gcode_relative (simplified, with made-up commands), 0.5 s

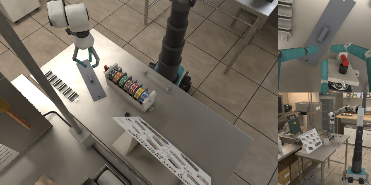R 491 -289 142, 4 -2 -100, -81 59 -4, 28, tips 0 -20 199, 18 10 199, -18 10 200. Base. Camera 964 184 998, -44 -19 -88, -42 91 1

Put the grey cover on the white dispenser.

G91 G1 X0.3 Y-6.1 Z-68.3 A0.6 B0.9 C-0.5 S27.5
